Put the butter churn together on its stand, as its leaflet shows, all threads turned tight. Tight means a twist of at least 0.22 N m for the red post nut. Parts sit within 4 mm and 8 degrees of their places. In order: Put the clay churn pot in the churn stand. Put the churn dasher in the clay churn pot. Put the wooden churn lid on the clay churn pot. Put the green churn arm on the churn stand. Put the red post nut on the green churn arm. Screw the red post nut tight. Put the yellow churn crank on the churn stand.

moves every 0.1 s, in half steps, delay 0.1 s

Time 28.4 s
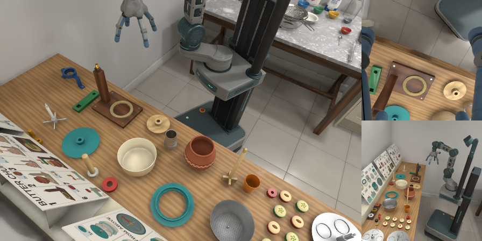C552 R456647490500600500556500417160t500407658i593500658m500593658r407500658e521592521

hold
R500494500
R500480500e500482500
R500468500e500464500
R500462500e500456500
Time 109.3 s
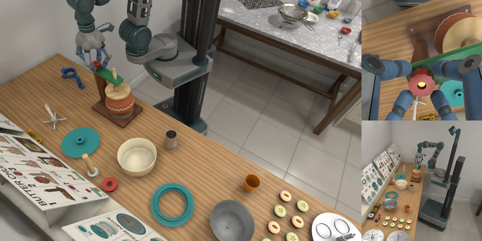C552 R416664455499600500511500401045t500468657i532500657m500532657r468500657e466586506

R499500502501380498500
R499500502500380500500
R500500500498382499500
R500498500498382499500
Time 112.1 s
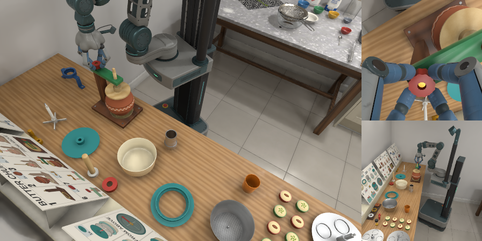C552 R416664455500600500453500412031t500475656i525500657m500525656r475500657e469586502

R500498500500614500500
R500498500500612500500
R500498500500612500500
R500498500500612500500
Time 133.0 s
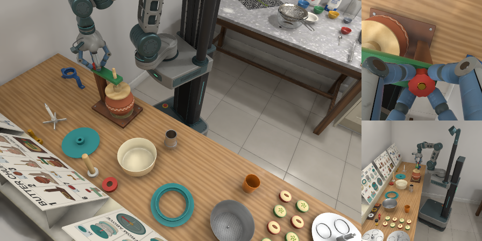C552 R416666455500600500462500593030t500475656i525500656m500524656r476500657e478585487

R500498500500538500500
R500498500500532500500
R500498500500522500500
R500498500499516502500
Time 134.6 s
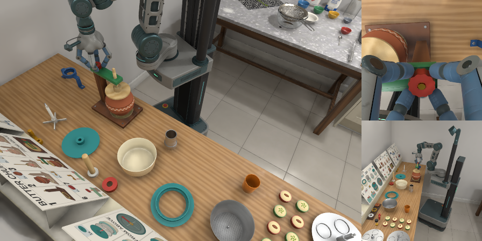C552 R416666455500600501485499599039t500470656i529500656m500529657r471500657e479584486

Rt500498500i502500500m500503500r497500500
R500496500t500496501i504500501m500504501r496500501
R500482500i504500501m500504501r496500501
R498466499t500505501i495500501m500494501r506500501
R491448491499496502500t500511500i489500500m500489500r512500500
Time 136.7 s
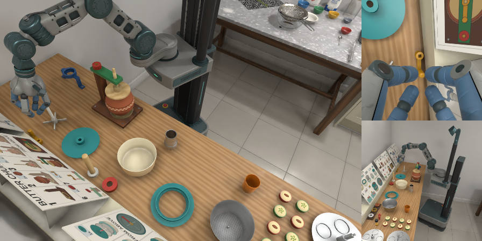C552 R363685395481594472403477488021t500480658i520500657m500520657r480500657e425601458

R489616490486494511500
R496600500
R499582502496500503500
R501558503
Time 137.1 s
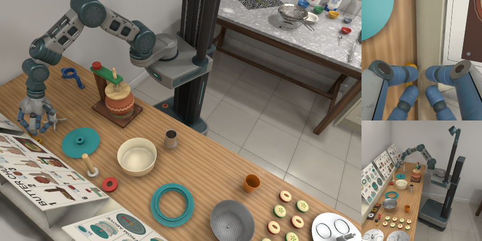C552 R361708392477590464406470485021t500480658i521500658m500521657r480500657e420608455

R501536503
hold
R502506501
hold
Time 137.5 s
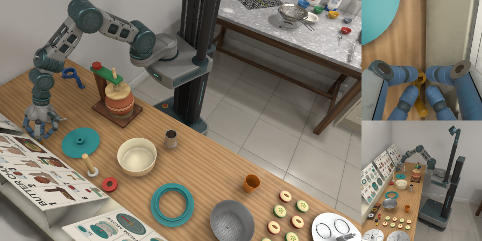C552 R361714393476590463406469486021t500480658i521500658m500521657r480500657e418610454

R500500500
R500502500
R499512502
R499524502
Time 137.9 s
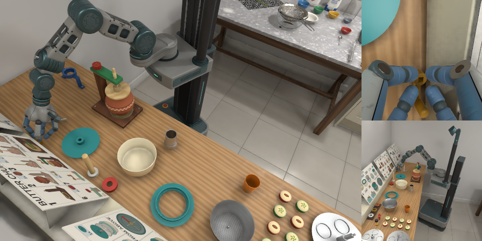C552 R361715393476590463406469486021t500480658i521500658m500521657r480500657e418611453

R499530502
R499532502
R500524500
R500516500
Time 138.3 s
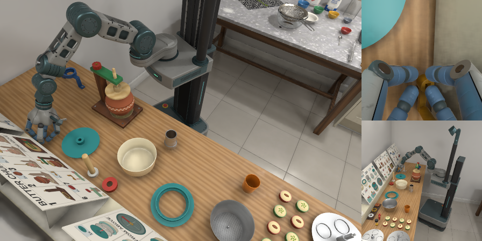C552 R360721393476590463406469486021t500480658i520500658m500520657r480500657e416614452

R504512502
R504512502504500497500
R507510503507500495500m500500501
R511510505512500490500
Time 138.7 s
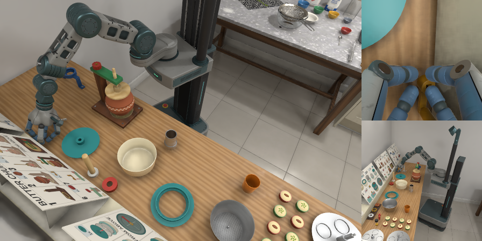C552 R361721393476590464406469485023t500480658i520500658m500522657r480500657e417614452

R518510509520500485500m500499501
R526508515527500480500m500497500
R534508517531500477500m500495499
R535508519532502475500m500491498
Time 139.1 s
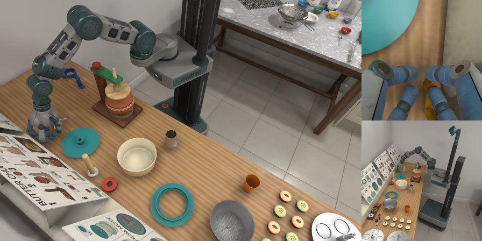C552 R365721396486597480404482481025t500480658i520500658m500525659r480500657e418616449

R532504516528502478500
R529504514525500481500
R523506511520500485500m500495499
R518506509514500489500m500495499
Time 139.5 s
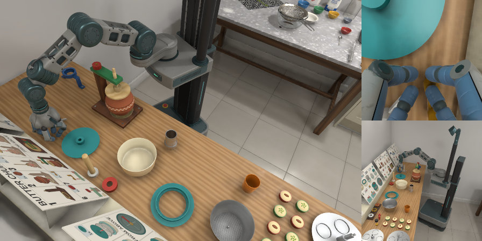C552 R370720398497600496402496480022t500480658i520500658m500521658r480500657e418621445

hold
R509506504504500495500m500496499
R507496503
R505484503t500493500i507500500m500505499r493500501
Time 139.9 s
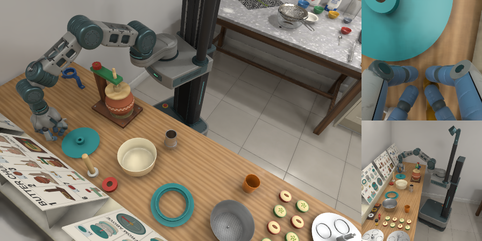C552 R372720399499600500402499480019t500480658i520500658m500518657r480500657e418621444

R496472500501502498500t500491500i509500500m500510499r491500501
R487468498501506498500m500511500
R480474495500510500500t500496500r495500500
R478484494500512500500
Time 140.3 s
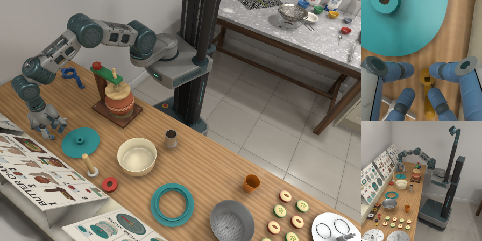C552 R370714399500600500401500484037t500471658i529500658m500528657r472500658e418621445

R482492496500510500500
R487496498500506500500
R495498497500504500500m500501500
R498500499
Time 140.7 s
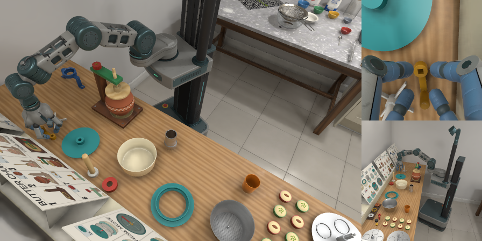C552 R367713398500600500401500489039t500471658i529500658m500529657r470500658e416623445

hold
hold
R502512501500492500500
R502526501500486500500
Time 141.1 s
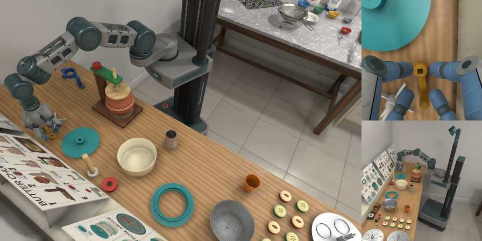C552 R367714398500600500401500487040t500471658i529500658m500530657r470500658e416624445

R501538503500482500500
R501542503500480500500t500501500i499500500r501500500
R502534501t500504499i494500498m500495499r506500498
R500522500t500505500i495500500m500496500r505500500
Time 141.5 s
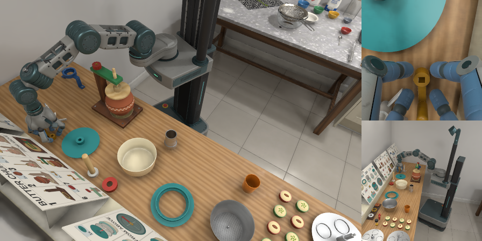C552 R367722398500600500403500476038t500472657i528500657m500529657r472500657e415627444

R500512500t500508500i492500500m500491500r508500500
Rt500504499i494500498m500495498r506500498
Rt500504500i497500500m500497500r503500500
Rt500504500i496500500m500496500r504500500
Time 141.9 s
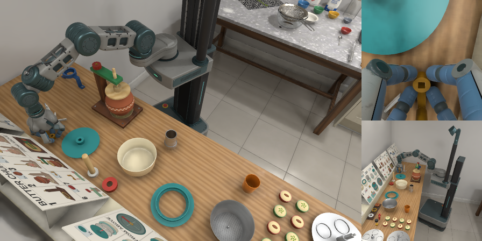C552 R367723398500600500403500476024t500478657i521500656m500522656r479500656e415628444

Ri502500501m500498501r498500501
Rt500499500m500497501
Rt500504498i494500497m500495498r506500497
Rt500509495i485500493m500487493r515500493
Rt500515493i479500489m500481489r522500489
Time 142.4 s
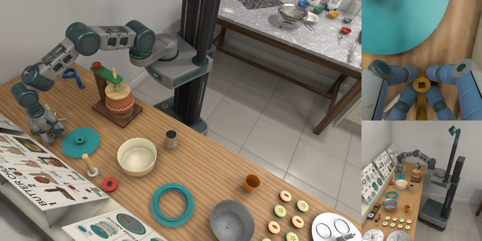C552 R367723398500600500403500476021t500480657i520500657m500520657r479500657e415628444

Ri481500490r519500490
Ri482500491
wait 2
R500484500
R500464500
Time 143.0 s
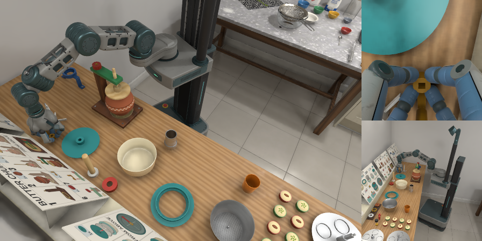C552 R367723398500600500403500476019t500481657i519500656m500520656r481500656e415627444

R501432503
R503406504500498500500
R506384505
R514374507
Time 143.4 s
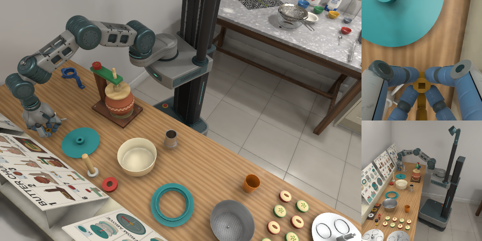C552 R368707399500600500403500475019t500481657i519500656m500519656r481500656e418617447

R526372515
R538376523
R553384532501502498500
R566392539
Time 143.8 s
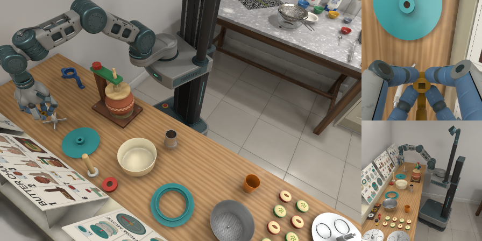C552 R374680402499600499403499475019t500481657i519500656m500519656r481500656e427603454

R580404546
R589414550503502499500
R597426556
R603436559e595456561
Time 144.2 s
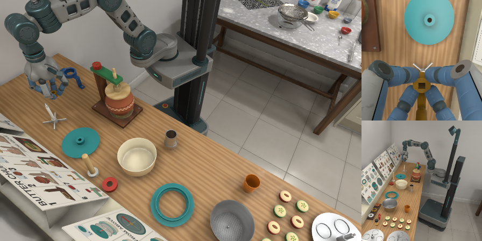C552 R388663411499600499403499476019t500481657i519500656m500519656r481500656e439592463

R605442562501502498500
R608444561
R607448563504504497500
R607454563
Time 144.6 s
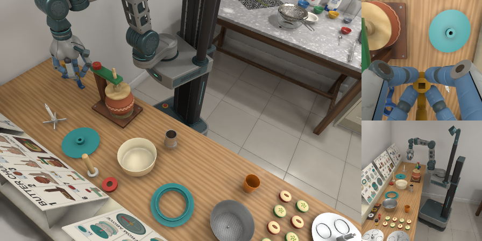C552 R410650424499600499403499478019t500481657i519500656m500519656r481500656e459584478

R604468560
R595484555t500512494m500481489
R572510544501502498500
R549534528
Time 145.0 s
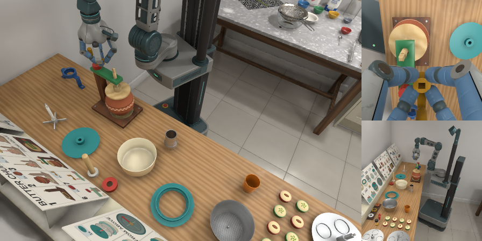C552 R434643437499600499402499479019t500481657i519500656m500519656r481500656e479586496

R524540514
R507532503
R500516500
hold
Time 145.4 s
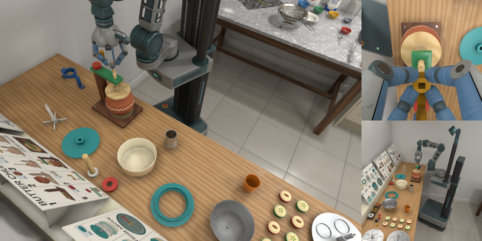C552 R438650440500600500402500480019t500481657i519500656m500519656r481500656e481587498

hold
hold
R501504503500498500500
R501508503500496500500
R499510502
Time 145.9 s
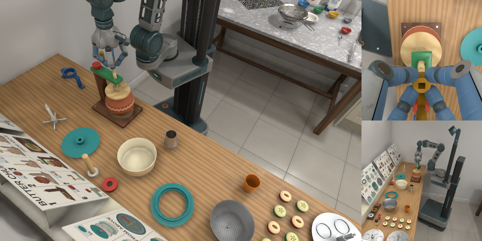C552 R438651440500600500402500479019t500481657i519500656m500519656r481500656e481587499

R500510500
R500510500
R500510500
R500510500
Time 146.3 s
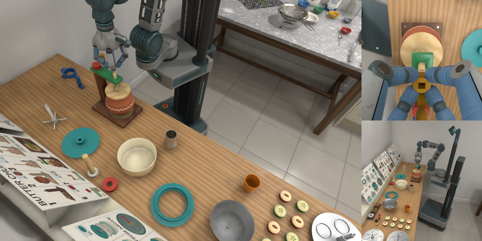C552 R438653440500600500402500478019t500481657i519500656m500519656r481500656e481587499

R500510500
R500510500
R500510500i483499491r518499491
R500512500
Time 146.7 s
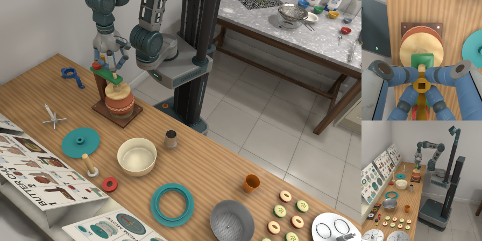C552 R438655440500600500402500478019t500481657i519500656m500519656r481500656e481587498

R500512500i483499491r518499491
R500510500i483499491r518499491
R502508501i483499491r518499491
R502506501i483499491r518499491
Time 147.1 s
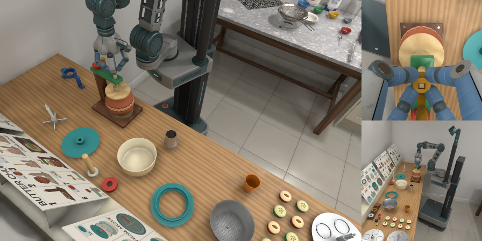C552 R438658440500600500402500478019t500481657i519500656m500519656r481500656e481587498

Ri483499491r518499491
Ri483499491r518499491
Ri483499491r518499491
R500500500i483499491r518499491
Ri483499491r518499491
Ri483498491r518498491
Ri483498491r518498491
Rt500511495i485499493m500484491r515499492
Rt500504498i494499497m500493496r507499497
Rt500499500i501500500m500501500r499500500
Rt500497500i503500500m500503500r497500500
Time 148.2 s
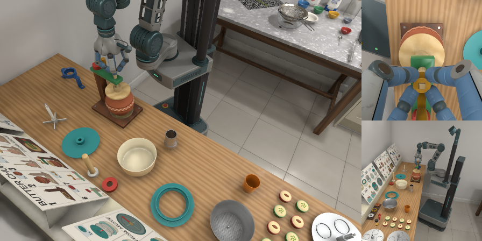C552 R438658440500600500402500478021t500480657i520500656m500520656r480500656e481587498

Rt500495500i504500500m500504500r495500500
Rt500494500i506500500m500506500r494500500
Ri505500501m500505501
Rm500503501r497500501
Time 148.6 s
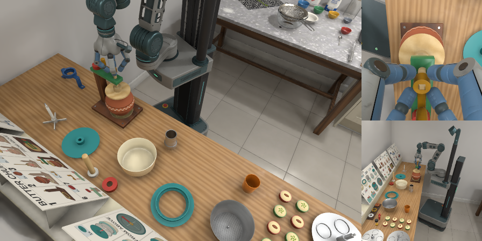C552 R438658440500600500402500478032t500474657i525500657m500526657r474500657e481587498

Rt500497501i503500501m500503501r497500501
R500488500
R499474502i502500500
R504450506t500499500
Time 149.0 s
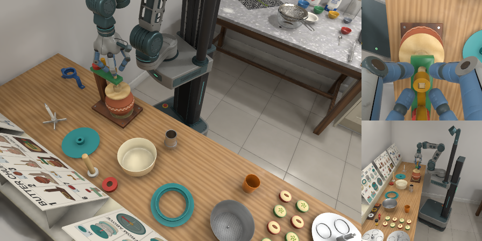C552 R438655441500600500402500478037t500472658i528500657m500528657r472500657e481587499

R507428512i501500500
R523430536
R537450560
R542478569
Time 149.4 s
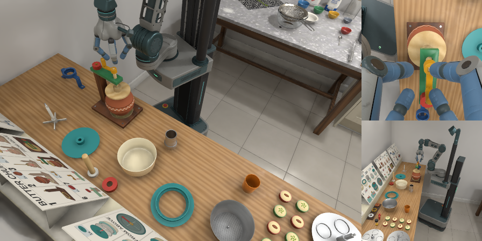C552 R443642448499600499402499478038t500471658i529500657m500529657r471500657e486590505

R537504560
R524520538
R511524519
R503518508
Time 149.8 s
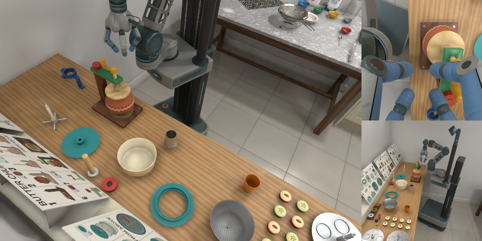C552 R448645457500600499402499478038t500471658i529500657m500529657r471500657e492596512

hold
hold
hold
hold
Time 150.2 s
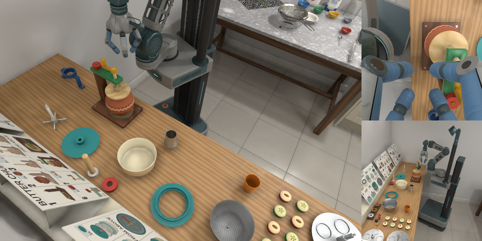C552 R448646457500600500402500478038t500471658i529500657m500529657r471500657e492596513

hold
hold
hold
hold
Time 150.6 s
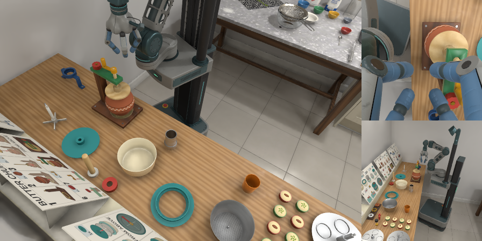C552 R448646457500600500402500478038t500471658i529500657m500529657r471500657e492596513

hold
hold
hold
hold
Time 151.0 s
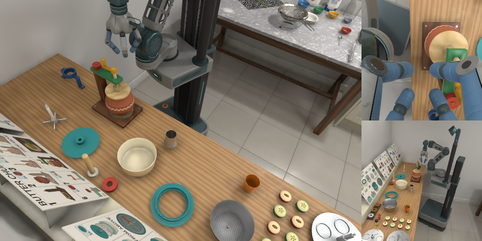C552 R448646457500600500402500478038t500471658i529500657m500529657r471500657e492596513

done
